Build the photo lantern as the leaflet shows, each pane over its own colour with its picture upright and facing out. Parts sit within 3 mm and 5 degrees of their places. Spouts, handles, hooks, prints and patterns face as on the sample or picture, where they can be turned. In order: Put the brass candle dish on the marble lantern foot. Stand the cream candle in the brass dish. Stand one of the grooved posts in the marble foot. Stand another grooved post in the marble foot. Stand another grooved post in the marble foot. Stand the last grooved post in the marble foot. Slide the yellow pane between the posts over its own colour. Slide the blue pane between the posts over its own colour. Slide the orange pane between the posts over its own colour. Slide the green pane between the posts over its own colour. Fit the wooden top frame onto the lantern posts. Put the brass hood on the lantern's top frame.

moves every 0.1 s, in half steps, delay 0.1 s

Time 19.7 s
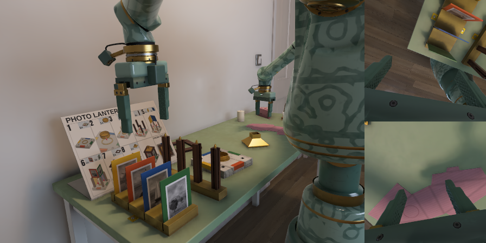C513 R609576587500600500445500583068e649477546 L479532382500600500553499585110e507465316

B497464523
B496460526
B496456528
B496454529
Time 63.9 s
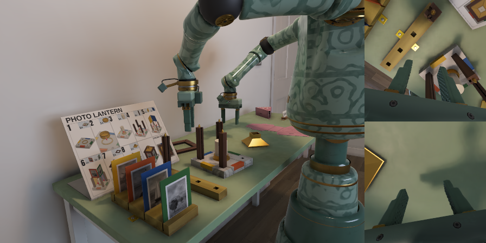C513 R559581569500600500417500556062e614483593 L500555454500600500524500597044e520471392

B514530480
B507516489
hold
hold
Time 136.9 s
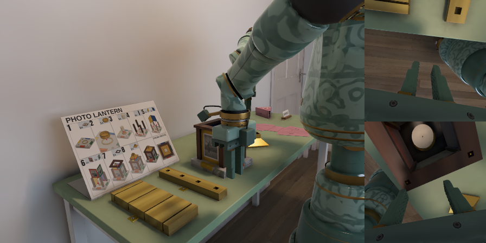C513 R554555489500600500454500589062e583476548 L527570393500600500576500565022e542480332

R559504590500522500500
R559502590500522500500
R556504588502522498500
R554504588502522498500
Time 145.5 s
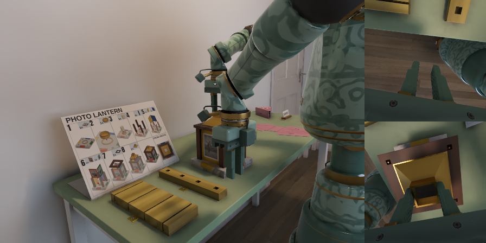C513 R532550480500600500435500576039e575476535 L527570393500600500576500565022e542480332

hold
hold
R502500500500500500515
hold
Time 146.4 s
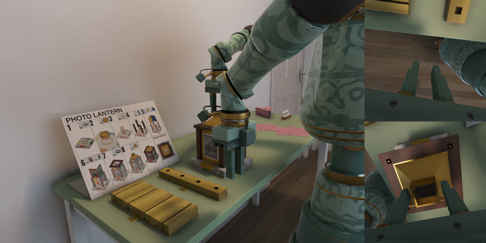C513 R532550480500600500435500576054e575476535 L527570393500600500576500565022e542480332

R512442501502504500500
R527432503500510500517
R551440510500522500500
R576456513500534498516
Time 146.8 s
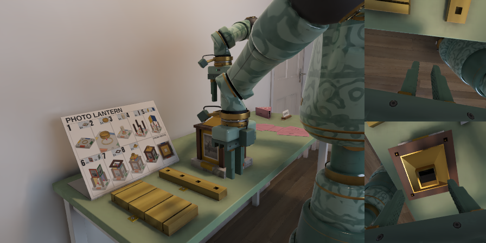C513 R536536481499600500439499580075e576467538 L527570393500600500576500565022e542480332

R588464516500540498500
R588466516500540498513
R584468515500538498500
R576472511500534498506
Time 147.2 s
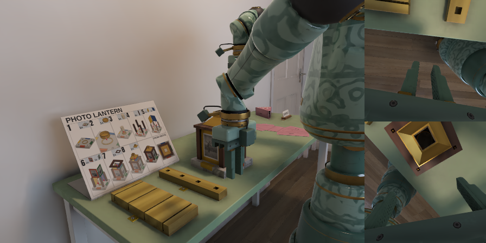C513 R554528484499600500465499594104e583455547 L527570393500600500576500565022e542480332

R557478510500524498500
R539486508500516498500
R521494504500510498500
hold
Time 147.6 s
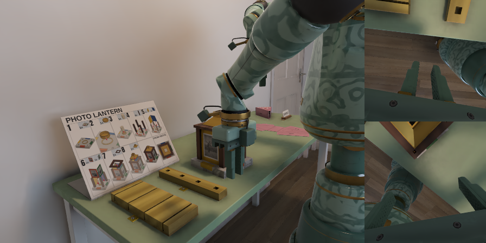C513 R565524486499600500481500598110e589448551 L527570393500600500576500565022e542480332

hold
hold
hold
L500500500500500500540
L500500500500500500540
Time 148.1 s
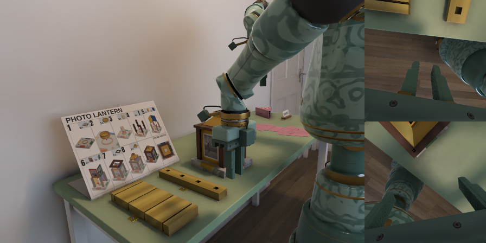C513 R565524486500600500482500598110e589448551 L527570393500600500576500565022e542480332

L502498500500500500540
L502498500500500500540
L500500500500500500530
L500500500
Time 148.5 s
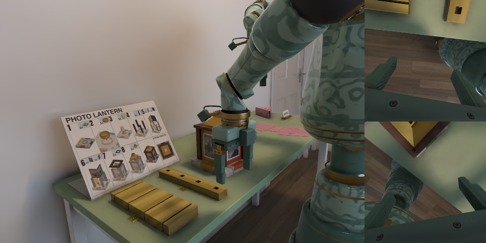C513 R565524486500600500482500598110e589448551 L527570393500600500576500565102e542480332

hold
hold
hold
hold
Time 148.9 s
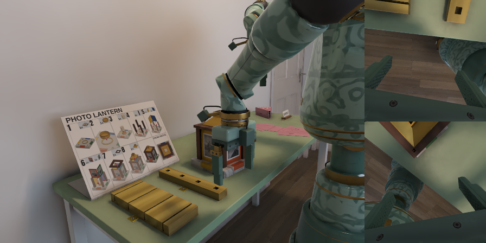C513 R565524486500600500482500598110e589448551 L527570393500600500576500565109e542480332

hold
hold
hold
hold
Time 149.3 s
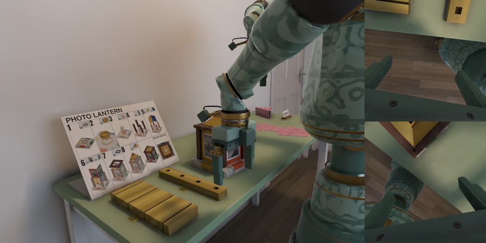C513 R565524486500600500482500598110e589448551 L527570393500600500576500565109e542480332

done
